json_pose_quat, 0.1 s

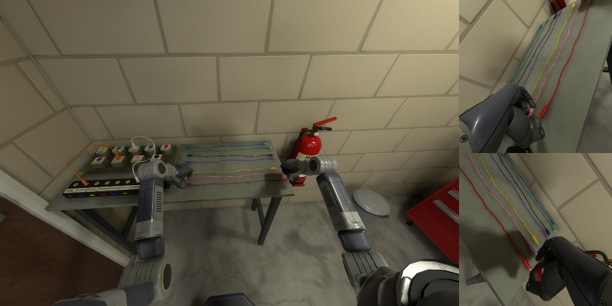R 580 -335 38, 8 -12 -99, 95 32 3, 10, tips 18 29 107, 18 65 108, 6 43 74, -10 40 65, -22 39 60. L 595 167 37, 10 9 -99, -83 55 -3, 10, tips 17 -29 107, 17 -65 108, 6 -43 74, -10 -40 66, -22 -39 59. Base. Camera 118 -8 627, 75 -6 -66, -8 -100 0
{"right": {"position": [0.580, -0.335, 0.038], "rotation": [0.066, 0.583, 0.810, -0.026], "gripper": 0.010, "thumb": [0.018, 0.029, 0.107], "index": [0.018, 0.065, 0.108], "middle": [0.006, 0.043, 0.074], "ring": [-0.010, 0.040, 0.065], "little": [-0.022, 0.039, 0.060]}, "left": {"position": [0.595, 0.167, 0.037], "rotation": [0.068, -0.472, 0.879, 0.017], "gripper": 0.010, "thumb": [0.017, -0.029, 0.107], "index": [0.017, -0.065, 0.108], "middle": [0.006, -0.043, 0.074], "ring": [-0.010, -0.040, 0.066], "little": [-0.022, -0.039, 0.059]}, "base": [0.000, 0.000, 0.000]}

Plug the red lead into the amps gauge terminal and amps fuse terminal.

{"right": {"position": [0.580, -0.335, 0.024], "rotation": [0.066, 0.583, 0.809, -0.026], "thumb": [0.018, 0.028, 0.106], "index": [0.017, 0.066, 0.108], "middle": [0.006, 0.043, 0.073], "ring": [-0.010, 0.040, 0.066]}, "left": {"position": [0.595, 0.166, 0.022], "rotation": [0.069, -0.472, 0.879, 0.017], "thumb": [0.017, -0.028, 0.106], "little": [-0.021, -0.039, 0.059]}}
